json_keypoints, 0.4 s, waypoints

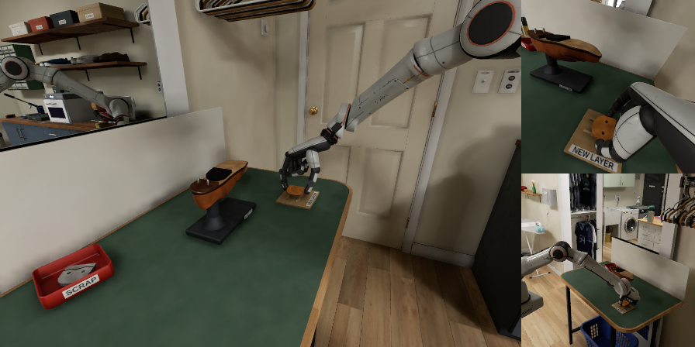R 561 -521 899, 12 33 -93, 95 -31 2, 35, tips 21 26 176, 21 104 178, 9 62 91, -14 59 81, -31 59 74. Camera 558 251 1263, 15 -91 -38, -99 -15 -3
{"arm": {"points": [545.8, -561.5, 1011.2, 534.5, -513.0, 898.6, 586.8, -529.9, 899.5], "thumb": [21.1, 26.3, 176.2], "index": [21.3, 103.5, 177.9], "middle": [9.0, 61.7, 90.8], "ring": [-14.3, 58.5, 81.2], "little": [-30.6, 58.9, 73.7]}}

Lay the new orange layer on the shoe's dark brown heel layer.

{"arm": {"points": [568.6, -542.5, 1089.0, 564.0, -496.2, 976.5, 602.9, -508.5, 977.3], "thumb": [23.1, 47.3, 172.5], "index": [23.5, 83.7, 174.0], "middle": [9.0, 64.2, 89.1], "ring": [-15.0, 61.6, 78.6], "little": [-30.2, 59.3, 73.1]}}
